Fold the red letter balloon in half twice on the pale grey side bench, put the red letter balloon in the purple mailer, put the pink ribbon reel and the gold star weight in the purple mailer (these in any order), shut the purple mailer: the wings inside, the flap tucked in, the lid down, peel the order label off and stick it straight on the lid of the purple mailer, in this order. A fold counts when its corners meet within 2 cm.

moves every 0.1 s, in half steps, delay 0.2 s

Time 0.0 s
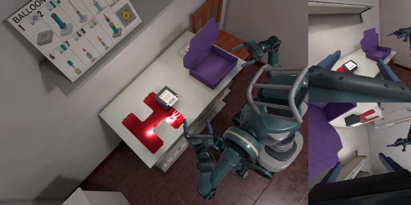C562 R574747433405508470530504405110e649813441 L507730335490506599591540507110e514798257

hold
R500496500 L500496500
R500488500e500488500 L500488500e500488500
R500476500e501476497 L500476500e501476502
R500464500e501464497 L500464500e503464501
R500456500e499456503 L500454500e499454498
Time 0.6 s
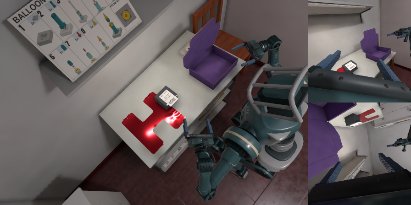C562 R574744433405508470530504405110e649810441 L507727335490506599591540507110e514796257

R500446500e500446510 L500446500e492444496
R500450500e500450507 L500450500e494450499
R500456500e498456501 L500456500e498456501
R500460500e499460498 L500460500e501460502
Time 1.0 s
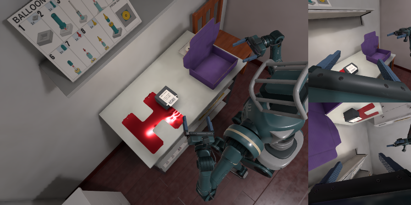C562 R574733433405508470530504405110e649800443 L507717335490506599591540507110e513785256

R500458500e500458500 L500458500e500458500
R500456500e501456502 L500456500e500456500
R500456500e500458500 L500458500e500458500
R500456500e500456500 L500458500e500458500
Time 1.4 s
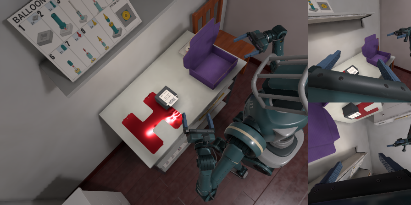C562 R574724433405508470530504405110e649791443 L507708335490506599591540507110e513776256

R500458500e500458500 L500458500e500458500
R500460500e502460499 L500460500e500460500
R500462500e501462497 L500460500e503462501
R500460500e499460498 L500458500e502460499
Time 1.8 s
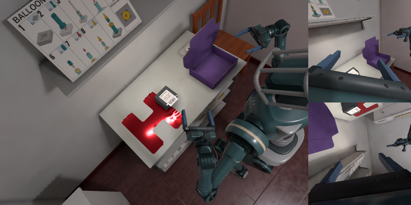C562 R574715433405508470530504405110e649782443 L507699335490506599591540507110e513767256

R500458500e499458498 L500458500e500458500
R500458500e500458500 L500460500e501460502
R500464500e501464494 L500466500e504466502
R500474500e501472487 L500474500e509476503
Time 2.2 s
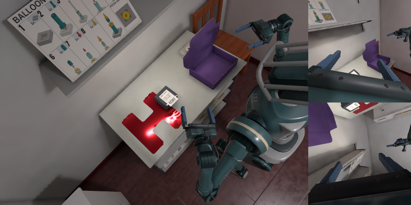C562 R574706433405508470530504405110e649773442 L507690335490506599591540507110e513758256

R500488500 L500486500
hold
hold
hold
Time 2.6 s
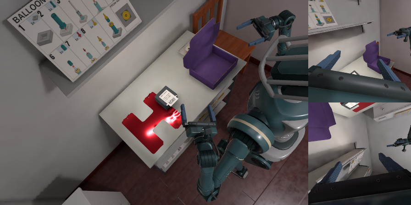C562 R574703433405508470530504405110e649770441 L507687335490506599591540507110e515755257

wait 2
L500500500 B500501500
B499504500
B498507500
B497511500
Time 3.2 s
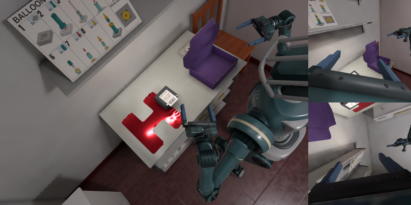C562 R574703433405508470530504405110e648770440 L507687335490506599591540507110e514755256

B496514500
B495517501
B495520501
B494524501
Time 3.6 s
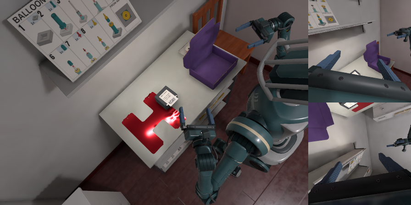C562 R571703428405508470530504405110e645770435 L504687330490506599591540507110e511755251

B493526500
B492529500
B492531501
B492533501
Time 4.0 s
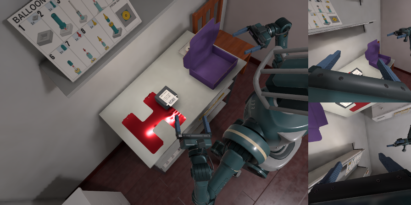C562 R566703419405508470530504405110e640770426 L499687321490506599591540507110e506755241

B491535501
B490536500
B490537501
B490539501
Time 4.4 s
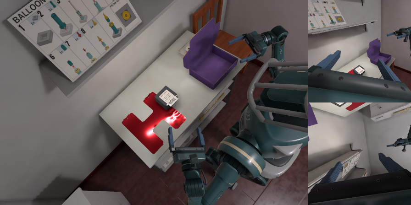C562 R558703406405508470530504405110e632770413 L492687307490506599591540507110e499755228

B490540501
B489540501
B489540501
B489540501
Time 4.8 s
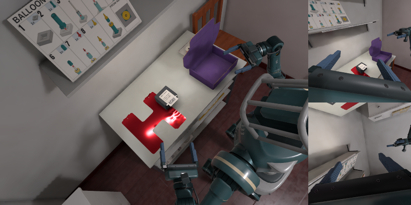C562 R550703391405508470531504405110e623770397 L483687292489506599591540507110e490755212

B490539501
B490539501
B490538500
B490536500
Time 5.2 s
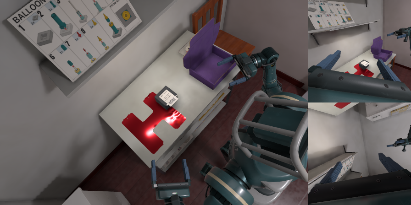C562 R541703376405508469531504405110e614770382 L475687277489506599591540508110e482755197

B491534501
B492532501
B492530501
B493527501
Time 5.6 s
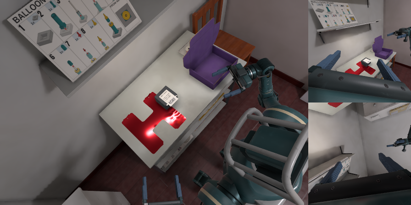C562 R533703362405508469531504405110e607770369 L467687263489506599591540508110e475755183

B493525501
B494522500
B495520500
B496516500
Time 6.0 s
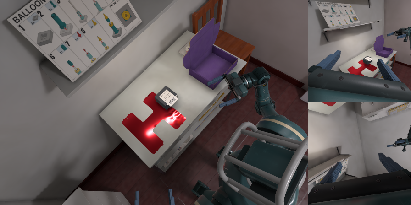C562 R527703351405508469531504405110e601770359 L462687252489506599591540508110e470755173

B497512500
B498509500
B498506500
hold
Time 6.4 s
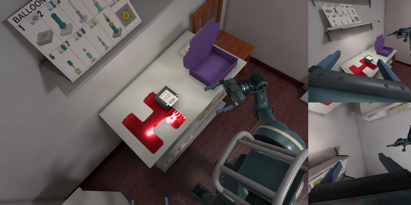C562 R524703346405508469531504405110e598770354 L458687246489506599591540508110e467755168

hold
hold
hold
hold
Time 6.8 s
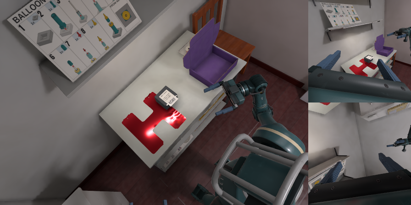C562 R524703345405508469531504405110e598770354 L458687245489506599591540508110e467755167

hold
hold
R497498502488496503497 L494500492508504490496
R493496504475492505492 L486498483516510477488
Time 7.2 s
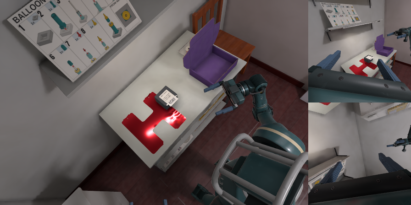C562 R524703345405508469531504405110e598770354 L458687246489506599591540508110e466755167

R488494508458486506500 L478498474523516463500
R488492511449484510494 L471498469529520454493
R488490515443482512500 L469500472533522449500
R487492516440482512494 L467502484534522450494
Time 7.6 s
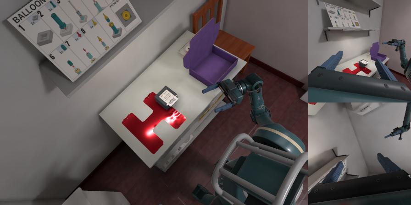C562 R522702346408493461540480410096e594775349 L454686240499491600599516502091e471763172

R486492522440484512500 L464508497534522450500
R486494529440484512494 L461514507537524451493
R485496534441484513500e459526453 L459518518537524451500
R484500540441486513493 L455520526534522450494
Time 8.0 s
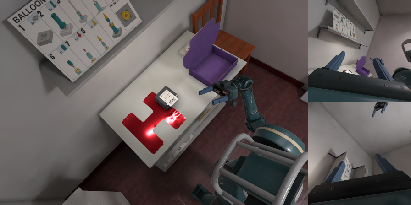C562 R519700351415467458553449432084e588781340 L446688239508464593597481485078e478774180

R481502547440486514500 L450526534533520449500
R480506550441488513493 L448530540532518447494
R477512555440490512500 L443534551531518445500
R472518558439490513493 L438538559531518445495
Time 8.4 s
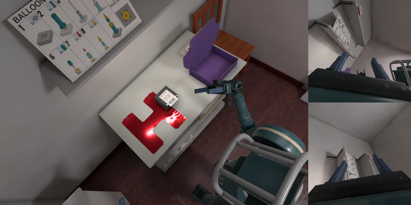C562 R515701360423443470564432465070e580785330 L436694246503440580581454462066e484782191

R468524560440492512500 L439540563527516448500
R465532562439492510493e463506455 L439546568525516447496
R461540563440494507500e464504457 L442548571519514449500
R452550564438496505492 L442554575514512449496
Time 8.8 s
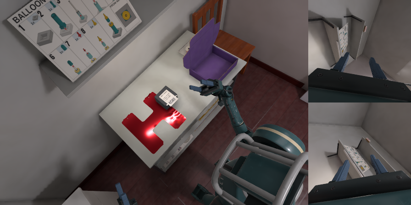C562 R508706373430429494571429502056e573787321 L422703259486426565552438441057e489788205

R444560560439498503500 L444558581511512449500
R438566554442498500492 L446560585511512449496
R433570548445500497500 L448560584510510450500
R433570540449500493500 L452558579507510454500
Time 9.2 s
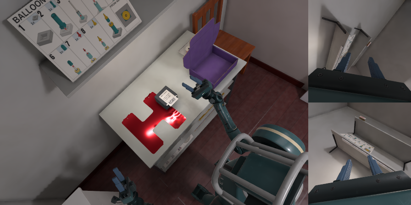C562 R497718385431431524572439533039e566787313 L411715276465428560522431430049e491789215

R458548524469500494500e513502508 L469538550504506471500
R486518507489500498500e526504521 L488514518
R496506501496500498492e529504521 L498504504498500497496
R470530506483500492500e520502518 L486524529500504483500
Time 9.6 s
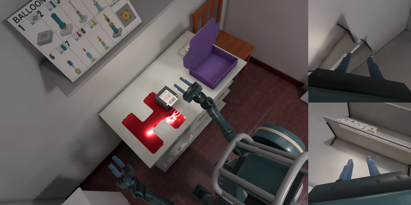C562 R487728391429441539570446547039e567788313 L404723287452435559503432427049e491789222

R440562514467500486493e514498524 L472552565503508464500
R422578514462500483500e523494548 L470570588500510454500
R418580504464500479492e540484584 L478574592496510452496
R421584493467498472500e546468614 L486576589492510452500
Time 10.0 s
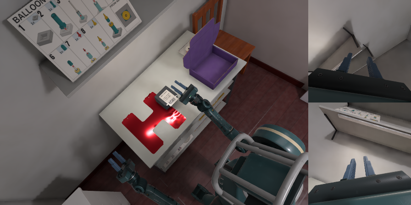C562 R477738393425456549566451557024e571787319 L399732299442446561485434426045e490789226

R423586489470500467493e531454617 L491580593489512452500
R424594484475498459500e505448600 L492582592490512453500
R427588477481498457500e482448580 L494582591490510453495
R432586471485496452500 L498582590487510453500
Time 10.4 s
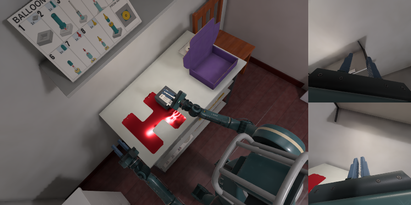C562 R460756390418485555554451568008e576780340 L397749318433470568458440432041e483786228

R440580468490494449492 L502580588485512452500
R450576469495494443500 L510580583482512452500
R461572471500492442500 L520580573479512451500
R474564476505492439500 L535580566472512449500
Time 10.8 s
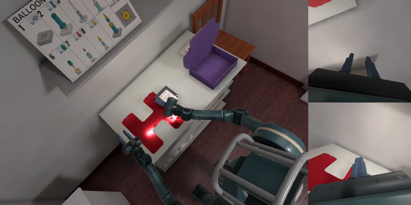C562 R447773384417519553532439573000e567769352 L397766337433501574435453441036e471780232

R484556484509492438500 L545580556467514448500
R498544494512492439500 L555578550462516448500
R511536505515492439500 L559578545462516448500e475460553
R521528513517494440500 L562576545461516446500
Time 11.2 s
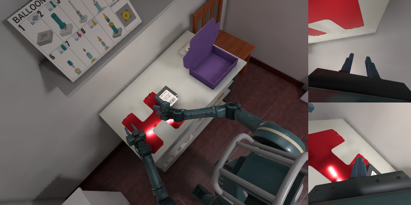C562 R444786380430550551499428569000e557759356 L405783349447540575415471456036e461771238

R526522516518494442500 L564574544462514448500
R522516514515494451500 L552558535468512456500
R518510512513496465500 L540542524477510470500
R512506507507498481500 L522522511488506482500
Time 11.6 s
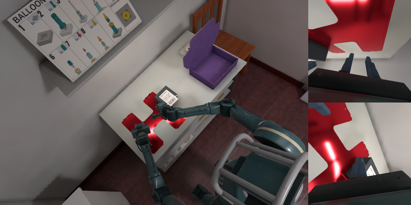C562 R448791383452567556465427558000e550751358 L418798358475573564405494469036e460763253

R504502502503500493500
L500500500
hold
hold
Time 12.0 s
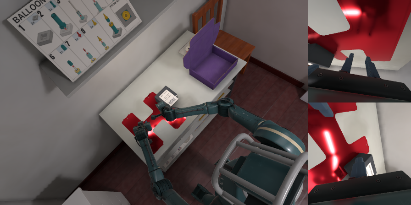C562 R450792384457569558458428556000e548750357 L421801359482578560404500472036e460760257

R498510504 L498506501
R496522512500502500500 L497516499
R496538519 L496526498
R494548523500502500500 L495534496
R497544524500502500500 L496536498
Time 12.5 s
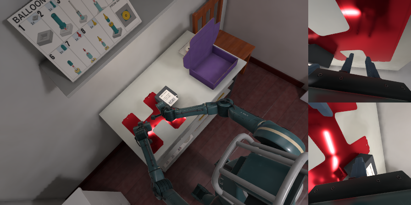C562 R449795386458569558459428556000e547751356 L420803359482578560404500472036e461761257

R500532522500502500500 L499536498
R502520518 L499534498
R503512515 L499530498
R503506512 L493524490498500501497
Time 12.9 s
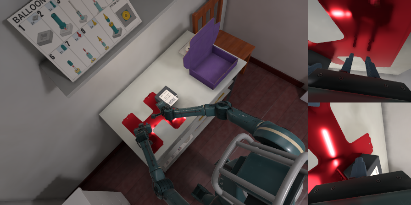C562 R449803391458569559460428557000e545752354 L420810359482578561404500472036e462761258

R504504509 L486524483
R504502507 L480524477496500498490
R504502507 L477524470
R506502508 L476524468494498499510
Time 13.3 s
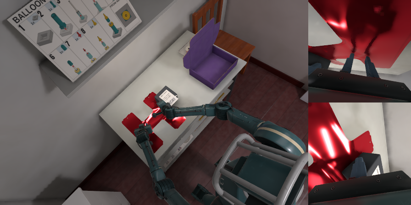C562 R450804393458569559460428556000e546752354 L419811359482576562404500473029e462762257

R507502510 L475524466
R509502513 L472524466
R510502515 L473524467
R513502515 L473524467
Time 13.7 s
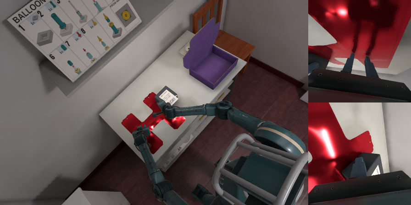C562 R450804393457569558460428556000e547752354 L415811355482575563404500473034e460763254

R514504517 L475524466
L481524472
hold
hold
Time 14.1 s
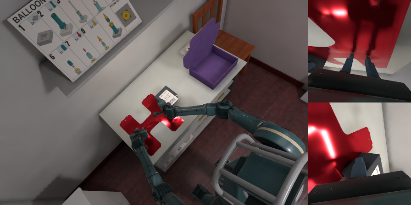C562 R450803392456569557460428556000e547752355 L412811351482575563404500473034e459763252

R517504522 L489528483
R523504528 L487530480
R526504531 L484530477
R522504529 L483532475
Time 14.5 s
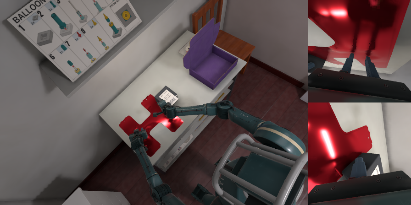C562 R450803393456569557459428556000e549753356 L411811351482575563404500473034e459763251

R521504527 L481532472
R522504529 L485532474
L492530481
hold
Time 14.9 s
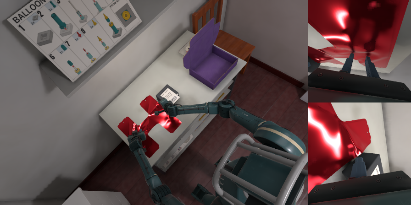C562 R453803395456569557459428556000e551753357 L408811348482575563404500472034e458763250

hold
hold
R507504510 L506530484
R502500496e493494500 L511528478
R510484472 L515526475
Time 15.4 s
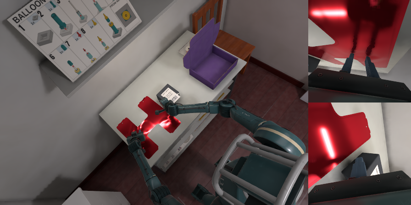C562 R453803396456569557459428556000e551753357 L408811347481575563404500472034e457763249

R521468445502502499510 L516526477493502497500
R536464428501498502506 L519524478
R548470417501494504509 L520524477493502497500
R555482407500488507500 L520524477
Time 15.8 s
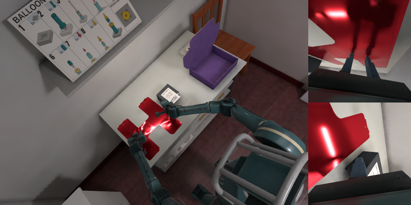C562 R457798388458569559460427556005e556753360 L410811344482575563404500473034e458766244

R554494401500484510510 L520524477493502497500
R553502399501482512500e562520506 L520524477
R554504398502482513506 L520524477493502497500
R558504400502480513500 L521524478
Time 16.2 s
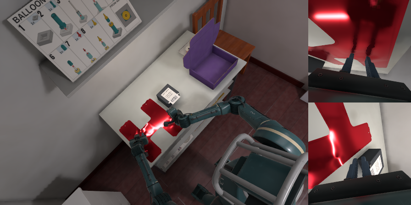C562 R468795369448566555460425552013e569758362 L413811341482576563404500473034e458769240

R561506405502480513509 L521524478
R565508407500478514500 L520524477
R569510410501476516512 L520524477493502497500
R572516417502472518500e585504493 L520524477
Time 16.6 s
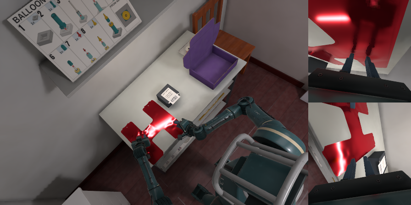C562 R481795348434559547461420545028e584762361 L417811338483576563403499474034e459771235

R570524426503470522518e592496493 L520524477
R558538446504464527500 L519524478
R538554470504462527500 L520522479493502497500
R508554494502468521500 L521522478
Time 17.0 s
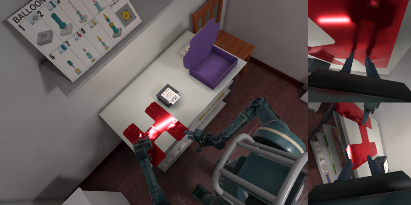C562 R497798331418547532465414536053e603762360 L420811335483576563403499475034e460773231

R482544510502478513500 L520522479496502498500
R480524513 L513522484
R490508507
hold
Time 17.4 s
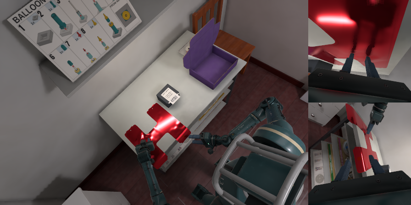C562 R498808331407534516471409528055e608762359 L424811332484576563403499476034e461774227

R498500501
hold
hold
hold
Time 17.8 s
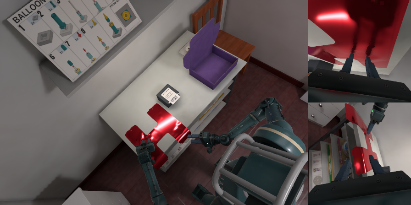C562 R497809331407534516471409528055e608762359 L424811332484576563403499476034e461774227

R498502501 L504522492493500497500
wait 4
L502506496
L503484493
L509454482
